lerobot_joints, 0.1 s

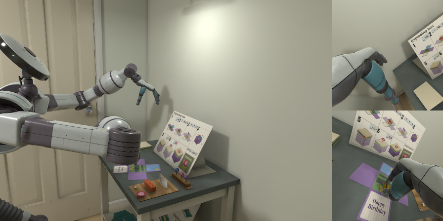R joints 117 34 -98 128 41 -98 110, 628 -18 841, 6 0 -100, 96 -26 6, 10, tips 21 36 153, 23 77 155, 9 55 89. L joints 107 54 -46 95 62 -90 30, 834 370 1098, 0 0 -100, -100 0 0, 119, tips 22 14 152, 30 -130 154, 6 -130 154. Torso joints 347. Base. Camera 351 -1244 1400, 35 91 -21, 93 -36 2
{"right_j1.pos": 117.2, "right_j2.pos": 33.7, "right_j3.pos": -97.6, "right_j4.pos": 128.3, "right_j5.pos": 41.2, "right_j6.pos": -98.4, "right_j7.pos": 109.7, "right_grip.pos": 8, "right_thumb_x.pos": 21.1, "right_thumb_y.pos": 35.9, "right_thumb_z.pos": 153.0, "right_index_x.pos": 23.4, "right_index_y.pos": 77.4, "right_index_z.pos": 155.0, "right_middle_x.pos": 8.7, "right_middle_y.pos": 54.5, "right_middle_z.pos": 89.5, "left_j1.pos": 107.5, "left_j2.pos": 53.6, "left_j3.pos": -46.2, "left_j4.pos": 94.7, "left_j5.pos": 61.7, "left_j6.pos": -89.8, "left_j7.pos": 29.5, "left_grip.pos": 100, "left_thumb_x.pos": 21.6, "left_thumb_y.pos": 13.6, "left_thumb_z.pos": 151.9, "left_index_x.pos": 29.9, "left_index_y.pos": -129.6, "left_index_z.pos": 153.6, "left_middle_x.pos": 5.8, "left_middle_y.pos": -130.2, "left_middle_z.pos": 154.5, "t1.pos": 346.7, "forward.pos": 0.0, "left.pos": 0.0, "turn_left.pos": 0.0}

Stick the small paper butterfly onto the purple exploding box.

{"right_j1.pos": 116.9, "right_j2.pos": 33.9, "right_j3.pos": -97.8, "right_j4.pos": 128.2, "right_j5.pos": 40.8, "right_j6.pos": -98.0, "right_j7.pos": 109.5, "right_grip.pos": 5, "right_thumb_x.pos": 21.3, "right_thumb_y.pos": 38.5, "right_thumb_z.pos": 152.5, "right_index_x.pos": 23.4, "right_index_y.pos": 75.6, "right_index_z.pos": 154.1, "right_middle_x.pos": 8.7, "right_middle_y.pos": 54.5, "right_middle_z.pos": 89.3, "left_j1.pos": 107.5, "left_j2.pos": 53.6, "left_j3.pos": -46.2, "left_j4.pos": 94.7, "left_j5.pos": 61.7, "left_j6.pos": -89.8, "left_j7.pos": 29.6, "left_grip.pos": 100, "left_thumb_x.pos": 21.6, "left_thumb_y.pos": 13.5, "left_thumb_z.pos": 151.9, "left_index_x.pos": 29.9, "left_index_y.pos": -129.6, "left_index_z.pos": 153.6, "left_middle_x.pos": 5.8, "left_middle_y.pos": -130.2, "left_middle_z.pos": 154.5, "t1.pos": 346.7, "forward.pos": 0.0, "left.pos": 0.0, "turn_left.pos": 0.0}
